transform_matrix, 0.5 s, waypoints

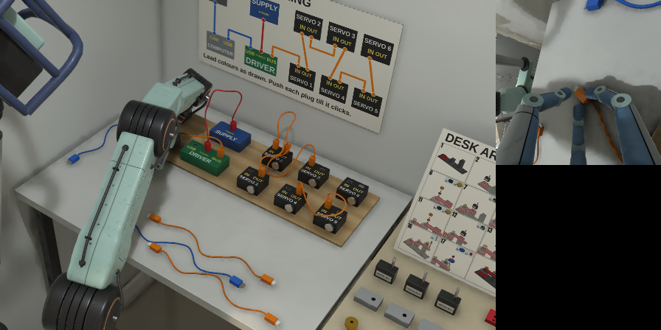R 413 258 25, -70 22 -68, 66 -18 -73, 25, tips 0 -21 147, 18 10 147, -17 10 147. Base. Camera -564 -673 1152, 66 40 -64, 56 -83 5
matrix: 0.279 0.660 -0.698 0.413 0.960 -0.177 0.216 0.258 0.019 -0.730 -0.683 0.025; gripper: 0.025; thumb: 0.000 -0.021 0.147; index: 0.018 0.010 0.147; middle: -0.017 0.010 0.147
base: 0.000 0.000 0.000

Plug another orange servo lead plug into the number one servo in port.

matrix: 0.278 0.664 -0.694 0.412 0.960 -0.177 0.215 0.258 0.020 -0.726 -0.687 0.017; gripper: 0.020; thumb: 0.000 -0.015 0.147; index: 0.014 0.008 0.146; middle: -0.013 0.009 0.147
